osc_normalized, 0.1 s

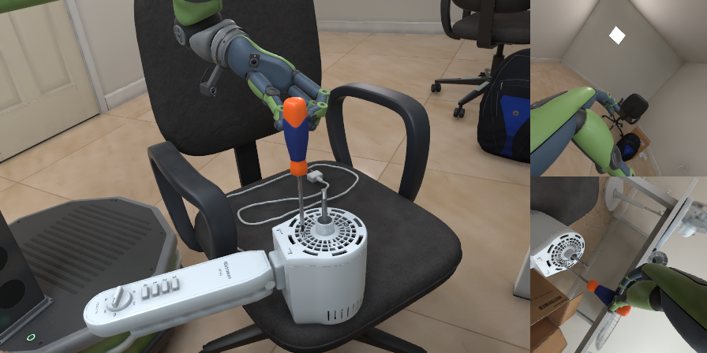R 10 -718 770, -82 -55 -18, 58 -78 -23, 21, tips 25 49 145, 22 87 145, 5 83 146. L 533 -86 1014, 38 -88 -27, -92 -36 -12, 118, tips 15 27 141, 23 -110 144, 6 -110 144. Camera -432 -980 987, 72 47 -52, 50 -86 -10

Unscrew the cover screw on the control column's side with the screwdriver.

[-0.018, -0.006, 0.000, 0.004, 0.000, 0.168, 0.90, 0.000, 0.000, 0.000, 0.000, 0.000, 0.000, 0.000, 0.000, 0.000, 0.000, 0.000, 0.000, 0.000, 0.000, 0.000, -1.00, 0.000, 0.000, 0.000, 0.000, 0.000, 0.000, 0.000, 0.000, 0.000]
